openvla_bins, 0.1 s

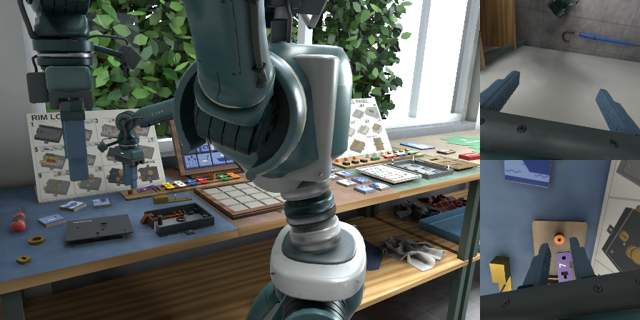R -364 78 1310, -2 97 25, -72 -19 67, 28. L -219 -1 523, -1 97 25, 43 23 -87, 110. Base. Camera 452, 2 -97 -25

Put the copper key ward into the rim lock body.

128 133 129 128 126 127 66 128 128 128 128 128 128 255 128 128 128
